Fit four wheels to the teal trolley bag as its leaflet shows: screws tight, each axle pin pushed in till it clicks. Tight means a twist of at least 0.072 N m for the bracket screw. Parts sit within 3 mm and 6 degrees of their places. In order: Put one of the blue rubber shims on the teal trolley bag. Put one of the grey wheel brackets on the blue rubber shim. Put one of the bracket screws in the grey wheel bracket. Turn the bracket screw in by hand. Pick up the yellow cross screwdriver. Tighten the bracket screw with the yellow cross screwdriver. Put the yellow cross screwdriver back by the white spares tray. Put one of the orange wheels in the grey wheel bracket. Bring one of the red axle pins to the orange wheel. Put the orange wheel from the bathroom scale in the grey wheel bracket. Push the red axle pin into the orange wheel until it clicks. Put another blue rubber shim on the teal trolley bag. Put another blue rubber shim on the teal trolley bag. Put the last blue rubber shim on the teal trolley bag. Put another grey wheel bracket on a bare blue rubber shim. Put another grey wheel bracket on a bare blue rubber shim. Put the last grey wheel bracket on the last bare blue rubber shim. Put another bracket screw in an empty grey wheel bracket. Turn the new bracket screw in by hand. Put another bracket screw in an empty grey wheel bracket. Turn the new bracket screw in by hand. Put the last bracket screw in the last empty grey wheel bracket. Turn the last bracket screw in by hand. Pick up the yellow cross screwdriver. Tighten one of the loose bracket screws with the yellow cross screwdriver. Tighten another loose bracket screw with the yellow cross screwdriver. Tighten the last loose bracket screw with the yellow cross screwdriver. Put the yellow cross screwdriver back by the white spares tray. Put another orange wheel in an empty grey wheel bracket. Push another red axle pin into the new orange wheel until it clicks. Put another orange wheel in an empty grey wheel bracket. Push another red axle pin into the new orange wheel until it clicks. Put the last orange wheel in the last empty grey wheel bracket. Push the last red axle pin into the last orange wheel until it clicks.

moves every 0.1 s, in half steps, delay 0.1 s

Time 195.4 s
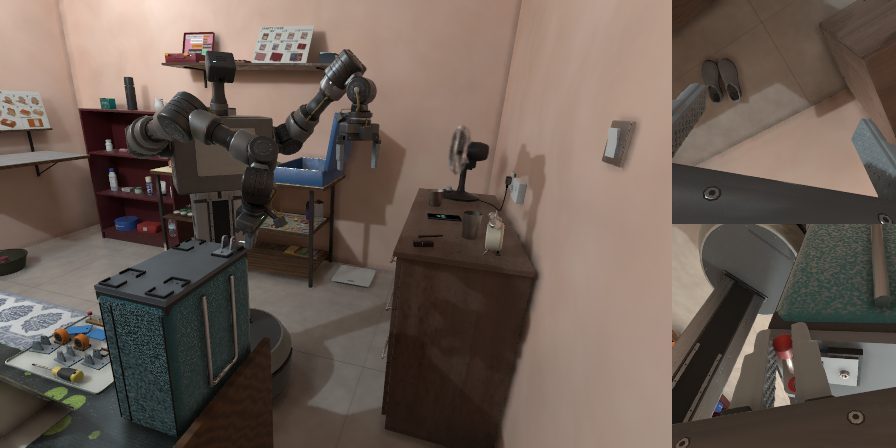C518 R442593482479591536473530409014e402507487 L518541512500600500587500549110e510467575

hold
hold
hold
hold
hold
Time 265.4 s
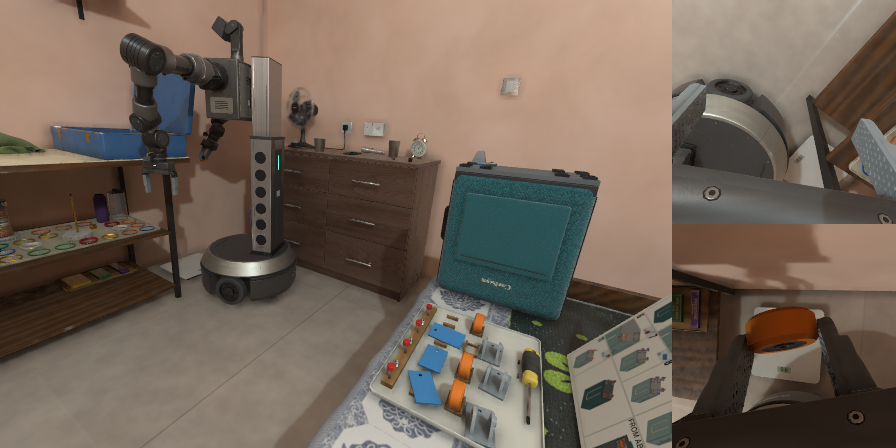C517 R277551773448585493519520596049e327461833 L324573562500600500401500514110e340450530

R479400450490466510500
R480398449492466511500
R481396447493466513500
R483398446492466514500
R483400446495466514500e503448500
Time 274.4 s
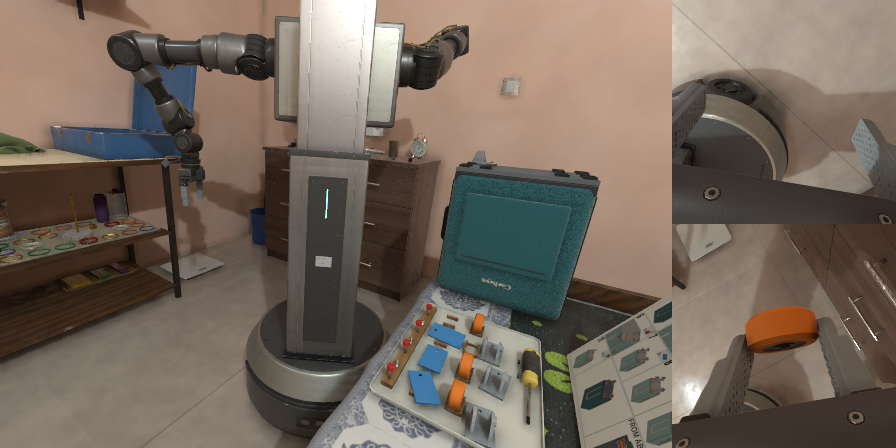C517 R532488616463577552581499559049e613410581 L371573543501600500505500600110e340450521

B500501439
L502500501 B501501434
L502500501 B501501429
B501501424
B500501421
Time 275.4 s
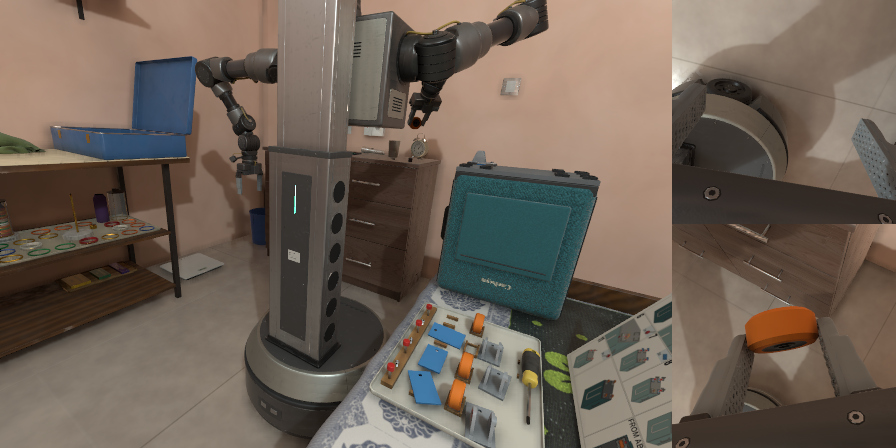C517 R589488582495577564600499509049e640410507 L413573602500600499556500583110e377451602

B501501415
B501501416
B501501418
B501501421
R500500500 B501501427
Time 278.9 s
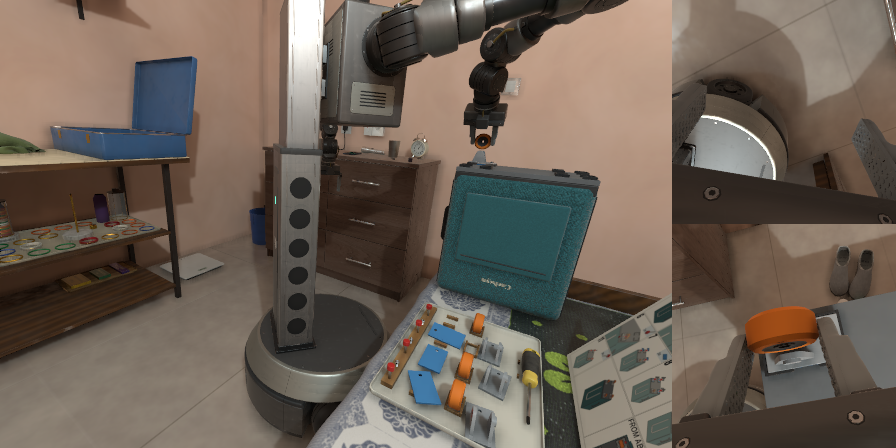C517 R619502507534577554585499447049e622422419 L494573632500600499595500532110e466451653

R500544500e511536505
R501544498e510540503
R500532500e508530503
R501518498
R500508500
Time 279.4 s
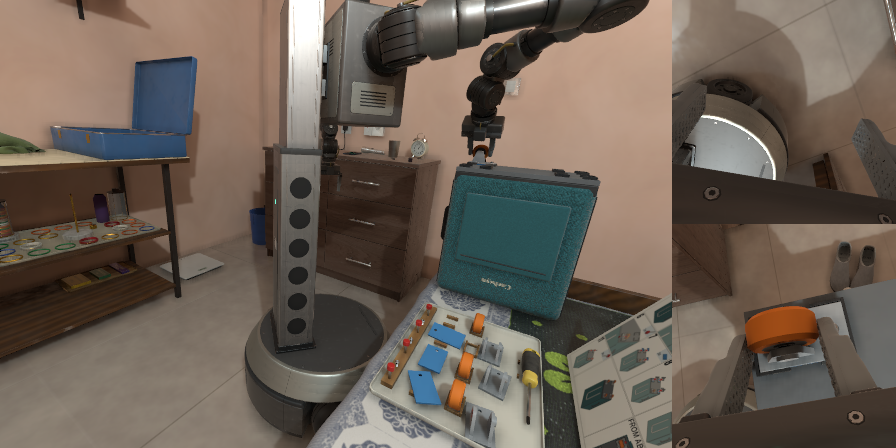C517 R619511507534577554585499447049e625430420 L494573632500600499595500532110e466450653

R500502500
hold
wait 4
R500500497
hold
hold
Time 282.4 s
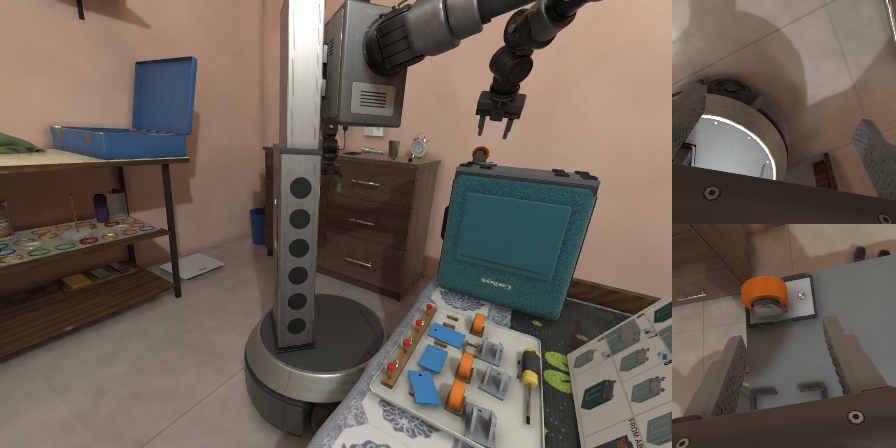C517 R616495484524571566590510457057e604426379 L494573632500600499595500532110e466450654

R474530392523480509500e358620345
R474540390523482506500
R469550396521482505500
R465558405520482502500
R460566415519482501500
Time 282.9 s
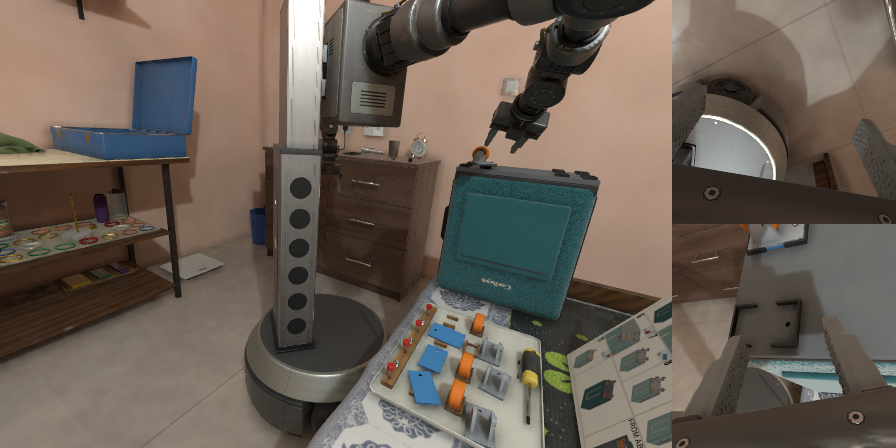C517 R608507456507556583595522477057e569450351 L494573632500600499595500532110e466450653

R457574420517482500500
R455582426516482499500e450510484
R452586433517484497500e481494492
R449594444515484496500e509494501
R450596454514484495500e533504509
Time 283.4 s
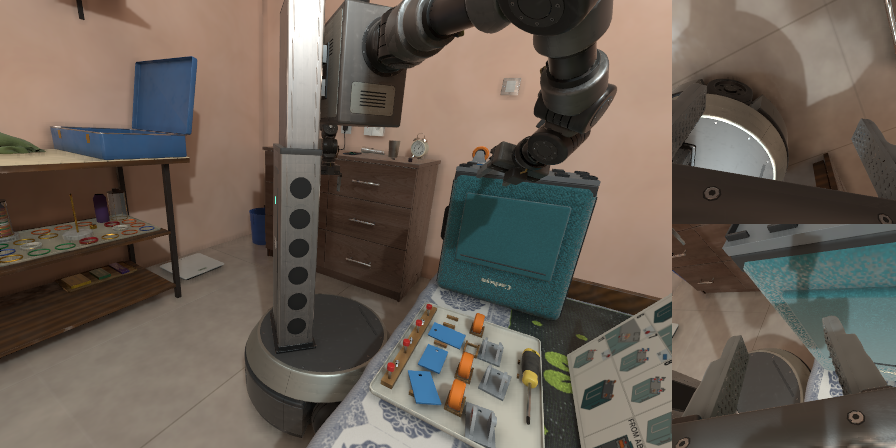C517 R596529439496543590598521494057e558453347 L494573632500600499595500532110e466450653

R449600461514484495500
R447604467512484494500e560532523
R447606474510484493500e561552529
R447608481510486493500e555570533
R449608488510486493500e545586537
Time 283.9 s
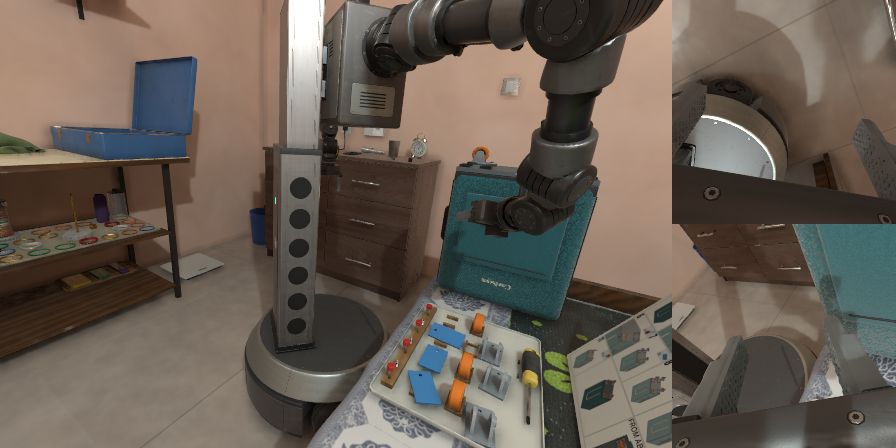C517 R583555432486534593598515510057e572463353 L494573632500600499595500532110e465451653

R450612494507486490500e538596542
R452616498505486489500
R456616500505486489500
R462614502504486488500
R468614504504486488500
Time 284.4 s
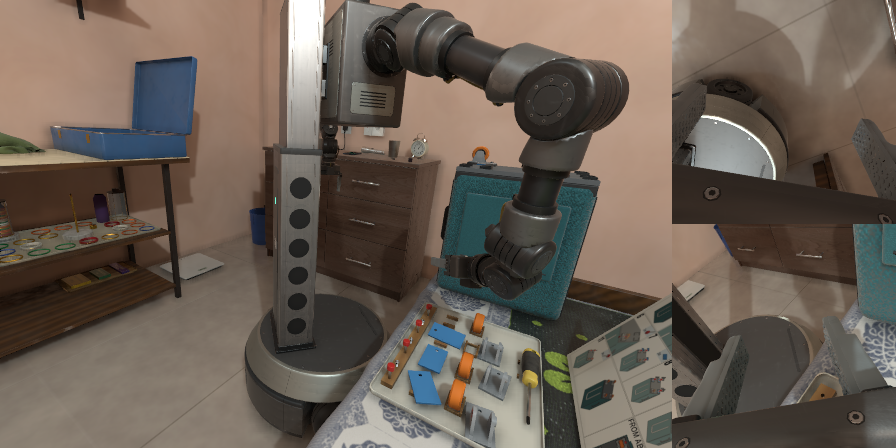C517 R572584432477530592597505523057e578490366 L494573632500600499595500532110e466451653

R476604505501488488500
R485586504500492493500
R493554503499496494500
R497526500
hold
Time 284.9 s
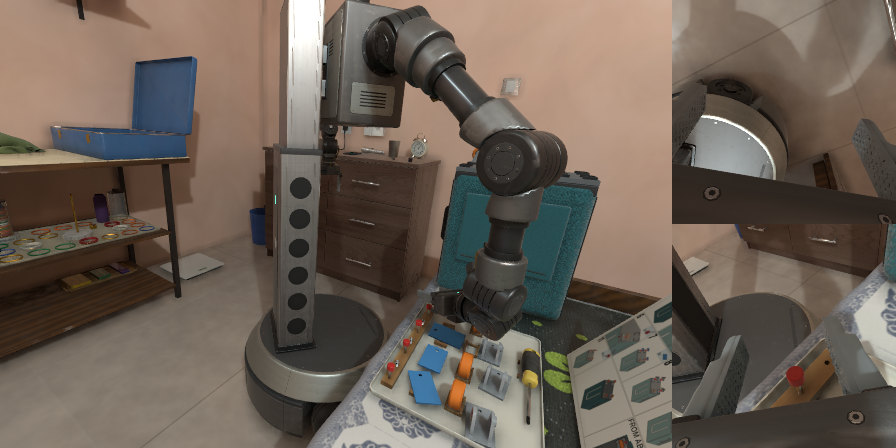C517 R569599433473531591596499528057e574507375 L494573632500600499595500532110e466451653

hold
hold
hold
R500500500499500502473
hold
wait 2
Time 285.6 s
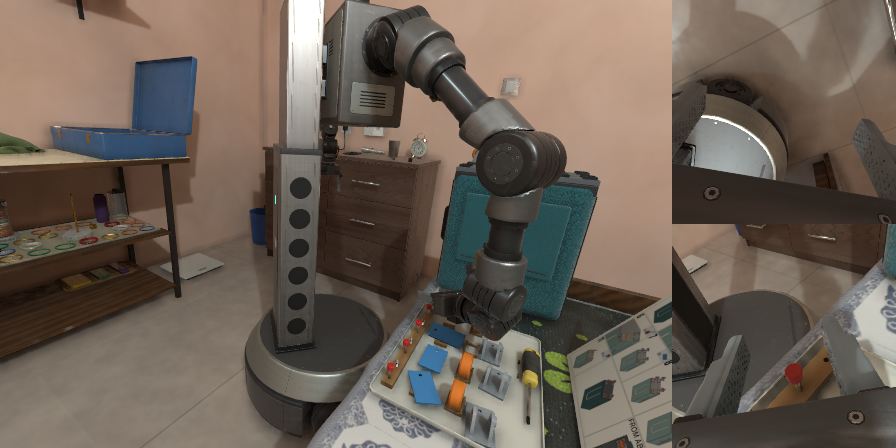C517 R569599433473531591596500528033e574507375 L494573632500600499595500532110e466451653

hold
R500512500
R500532503
R500542503
R499538502
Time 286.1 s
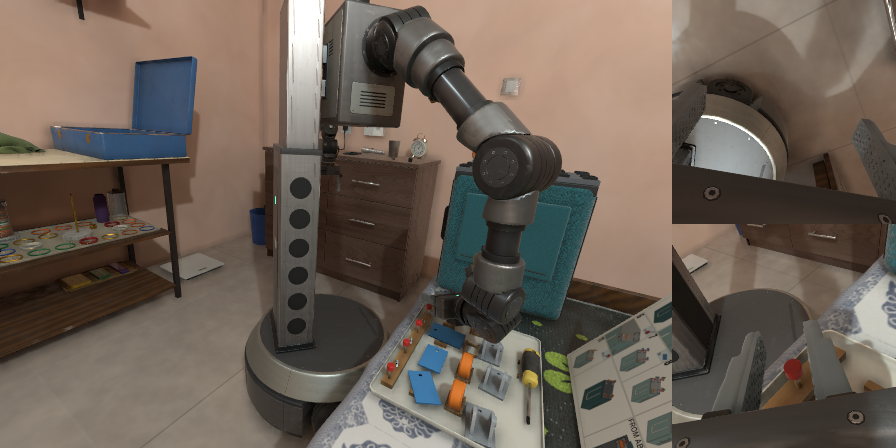C517 R569603433473531591596500528030e572512379 L494573632500600499595500532110e466451653

R500522500
R500510500
hold
hold
R500500500498500499470
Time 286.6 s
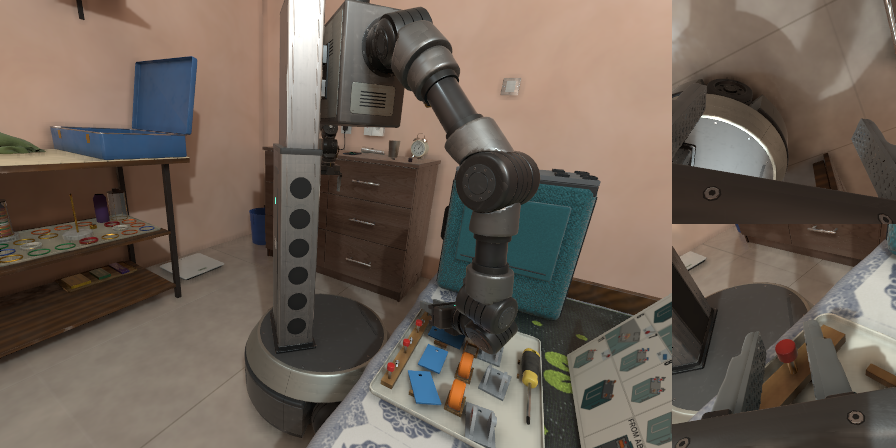C517 R569607433473531591596500528030e570515381 L494573632500600499595500532110e466451653

hold
hold
R500500500
hold
R500486500
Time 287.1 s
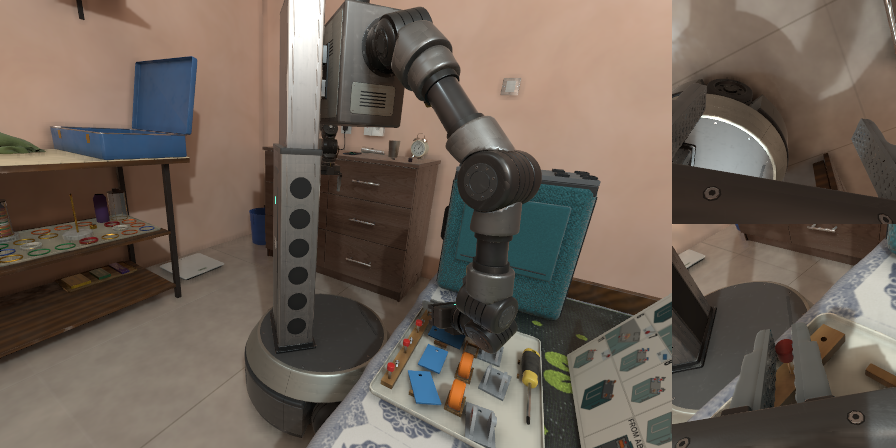C517 R569607433473532591596500528014e570515381 L494573632500600499595500532110e466451653

R500462500
R501438498499498504500
R501422498496498509500
R501416496490498517500
R499412492483498527500
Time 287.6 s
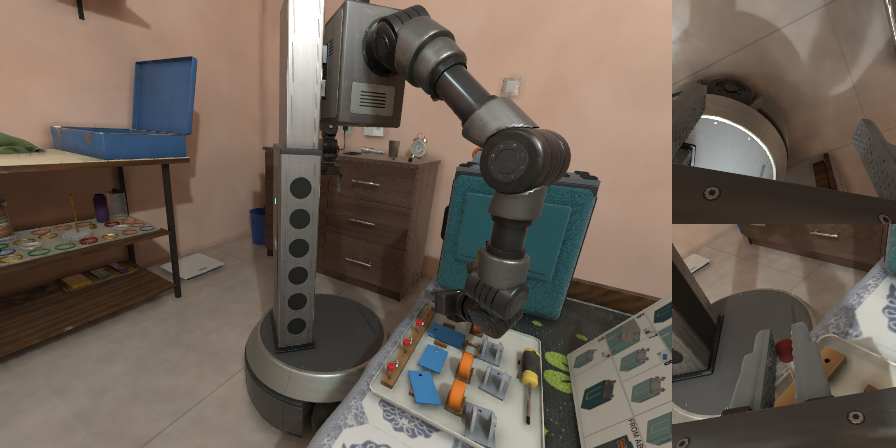C517 R569592433471534590596507528014e580498372 L494573632500600499595500532110e466451653

R498414489479496532500
R499412487478494534500e523402465
R501412486475494534500e504406461
R502408484475494534500e482418457
R504402484475494531500
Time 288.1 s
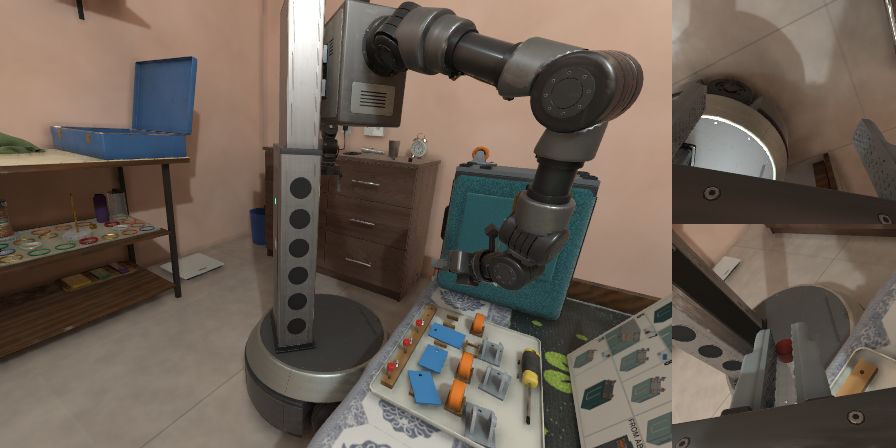C517 R569573430459540582590535527014e583474362 L494573632500600499595500532110e466451653

R509398484473492530500
R515398489470492528500
R520396492470492528500
R527394497467492525500
R534394507466492523500
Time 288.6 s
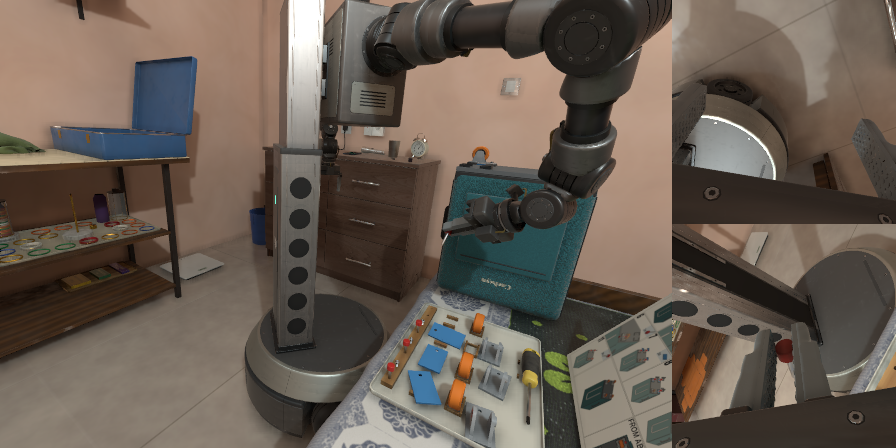C517 R573545427444549567575563517014e578459356 L494573632500600499595500532110e466450654

R542398520466492520500
R547406534466492517500
R552414547463492513500
R555420557463494507500e580458553
R555428567463496503500
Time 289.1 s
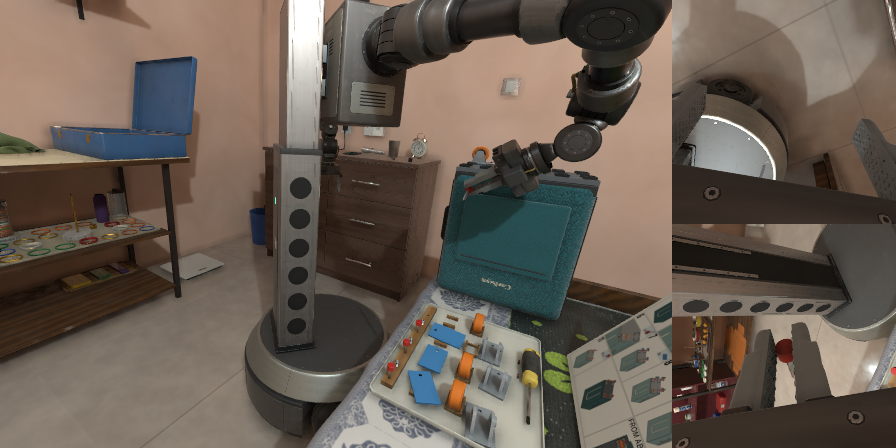C517 R583524434434558548567574502014e590451363 L494573632500600499595500532110e466451653

R556436573463496500500
R554444579462496497500
R555452581462498495500
R555456584461500489500e579432616
R551460583463500486500e566422624
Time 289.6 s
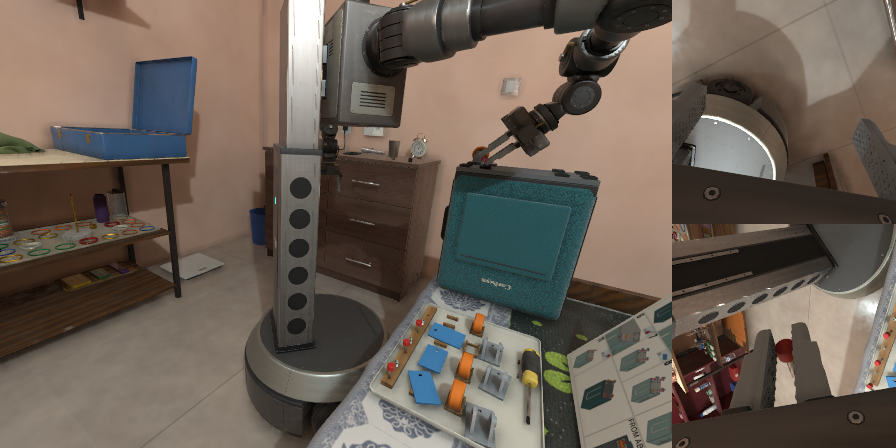C517 R597509453435571525568570479014e612438387 L494573632500600500595500532110e466451653

R549464582464502481500e551414628
R549470582465504480500e539420634
R547474578466504478500e524420634
R545478577468504477500e514432634
R544480579470506476500e504440634
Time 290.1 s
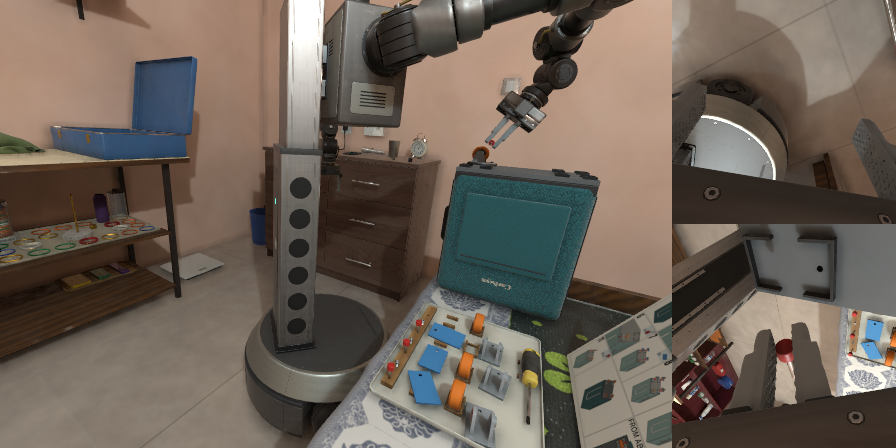C517 R610501474448585502577548459014e621418421 L494573632500600499595500532110e466451653

R543482580475506477500e495452630
R544482586483504483500e490466626
R544482596e482472628
R546486604e475480630
R544492606
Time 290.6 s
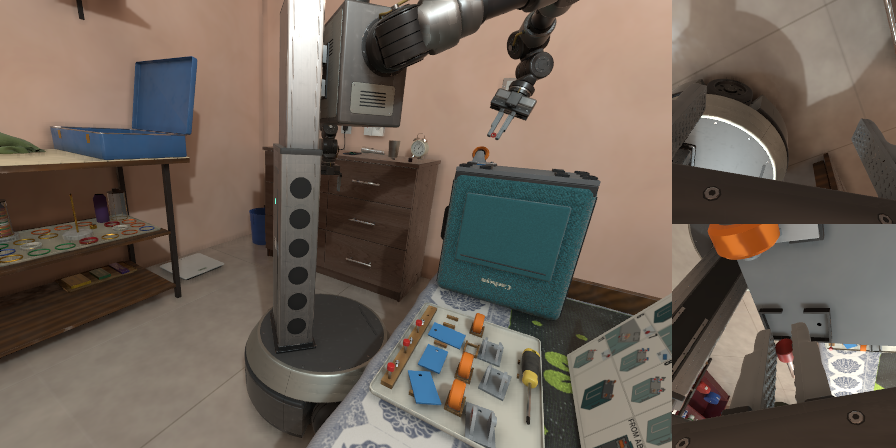C517 R622496498459591489581530449014e618409454 L494573632500600499595500532110e466451653

R542500609
R540512608
R533534595
R521560577
R507574542
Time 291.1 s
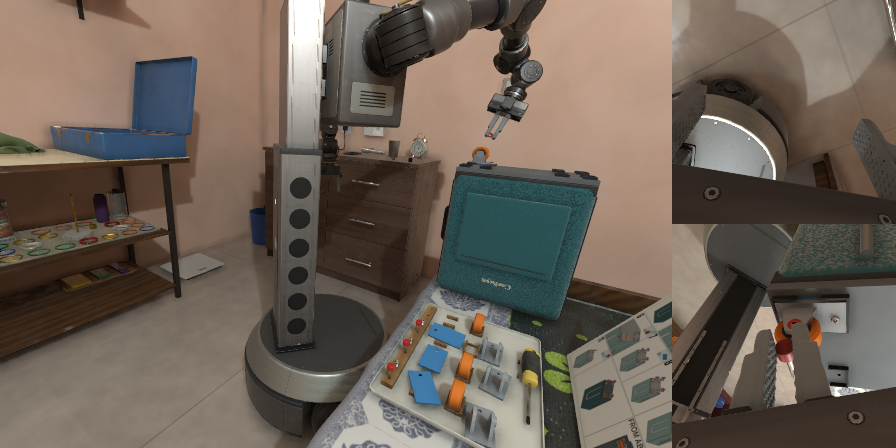C517 R631501524459591489581530450014e610419487 L494574632500600499595500532110e466451653

R494572508
R491548486
R490522480
R492504484
R493500490
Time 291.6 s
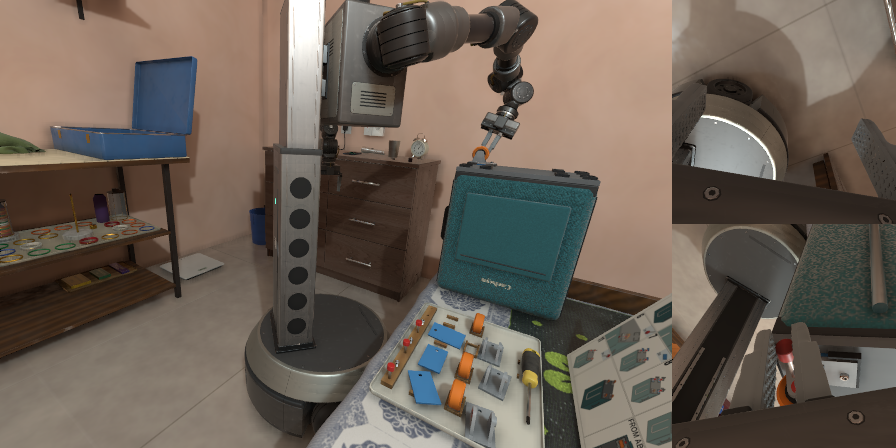C517 R629511523460591490581530450014e613425484 L494573632500600499595500532110e466451653

R496500492
hold
hold
hold
hold
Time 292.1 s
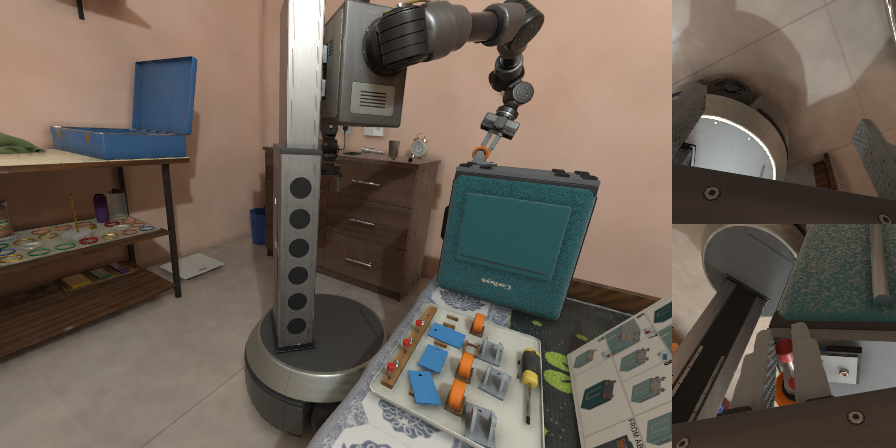C517 R628511522459591489581530450014e614424483 L494573632500600499595500532110e466451653

R496500495498502499500
R493502490
hold
hold
R500500500499500502500
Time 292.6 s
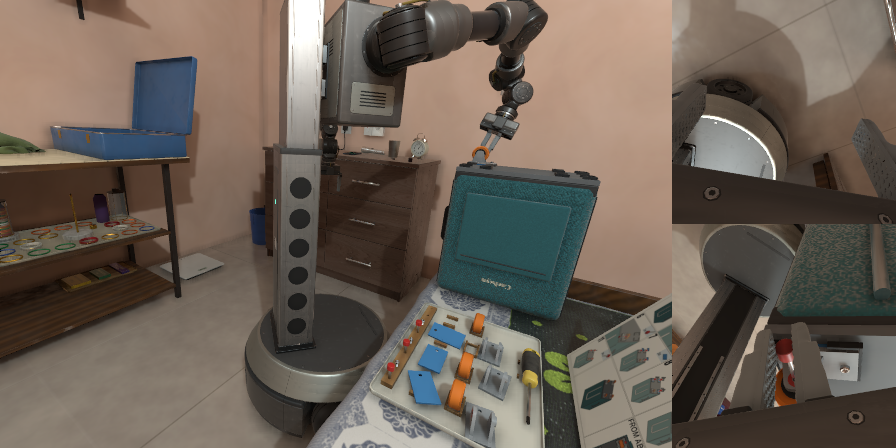C517 R627512520460591489581530449014e615424481 L494573632500600499595500532110e466451653

hold
hold
hold
R496500492
R492500487500502500500
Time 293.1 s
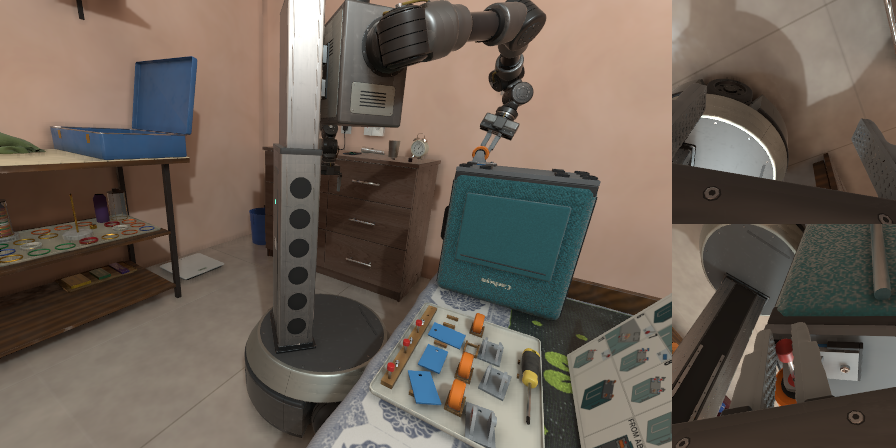C517 R627512520459591489580530449014e615424481 L494573632500600499595500532110e466451653

R490500483e515502469
R490500483
R492500487
hold
hold
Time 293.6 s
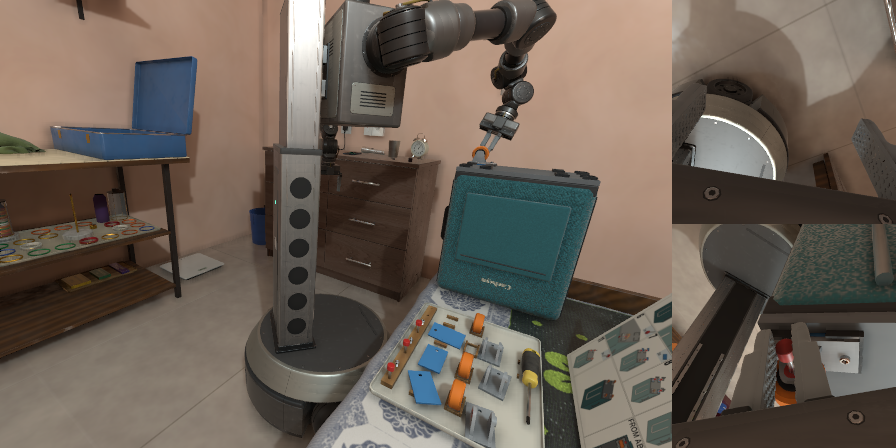C517 R625512517459591489580530448014e618424475 L494573632500600499595500532110e465451653

hold
R493500490
R488500479
R482500470
R481498469
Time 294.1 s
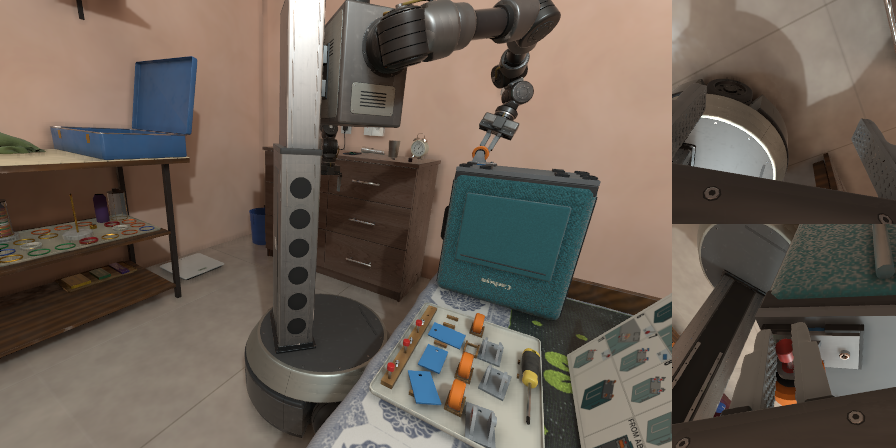C517 R624512515460591490580530448014e619423471 L494574632500600499595500532110e465451653

R482500470
hold
R495500494
R500500500
R499500502
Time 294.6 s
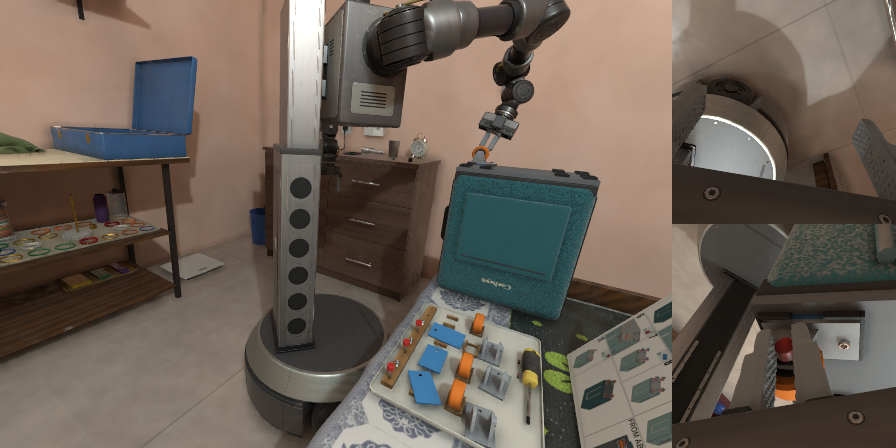C517 R623512513459591490580530448014e620423469 L494573632500600499595500532110e466451653

hold
R500500500
hold
hold
R500500500500500500540
R500500500500500500540
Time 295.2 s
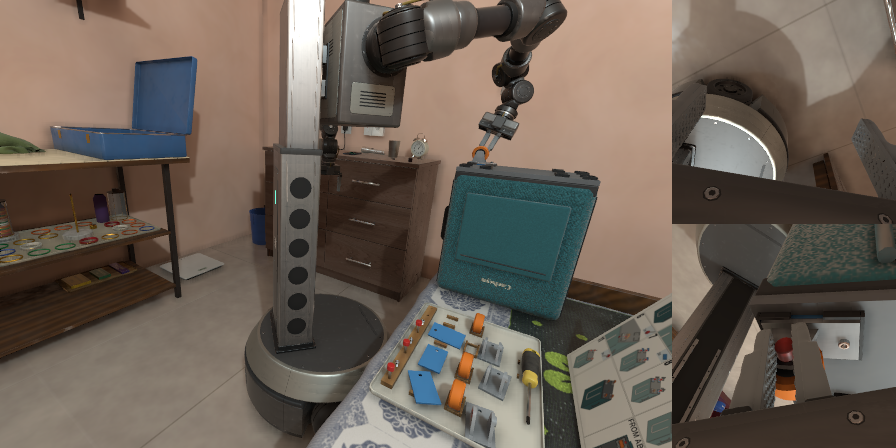C517 R623512513459591489580530448017e620423470 L494573632500600499595500532110e466451653

R500500500500500500539
hold
hold
hold
R504490501
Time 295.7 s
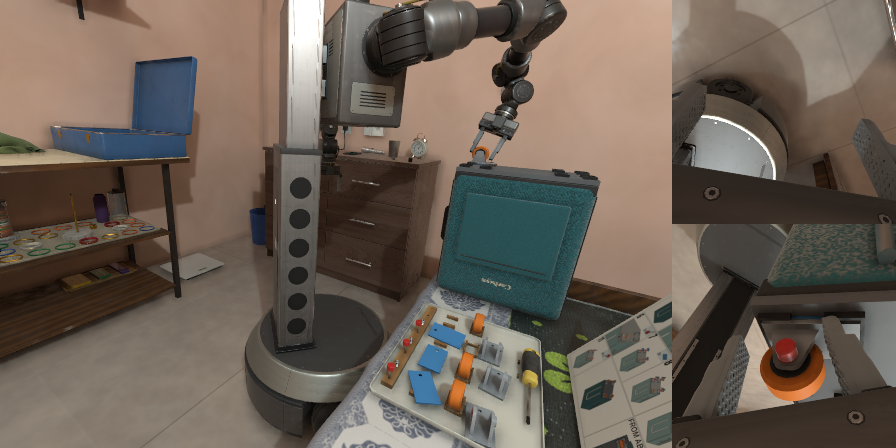C517 R623512513459591489580530448056e620423470 L494573632500600499595500532110e466451653

R514472505
R512448504504500505500
R496428495509500514500
R474420471516502522500e505452435
R452426443518502526500e515458387
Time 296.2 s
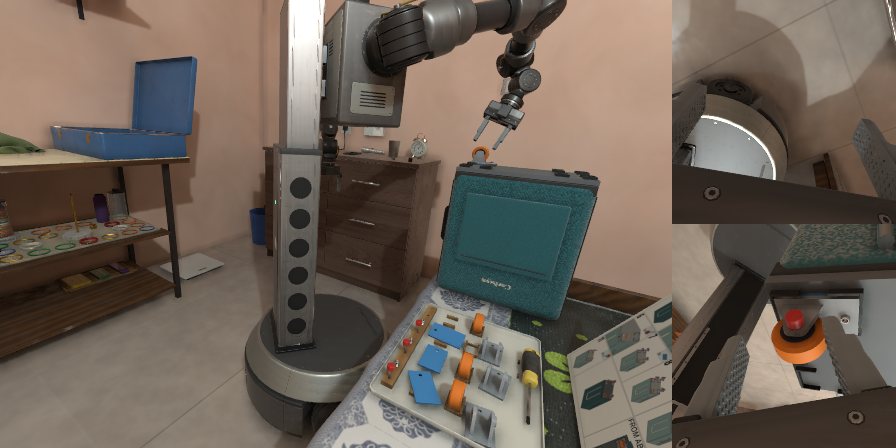C517 R621497511450587496576541450056e618415465 L494574632500600499595500532110e466451653

R437446423518502526500
R430470412517502524500
R430492410516502522500
R430508405515502521500
R432522406513502519500
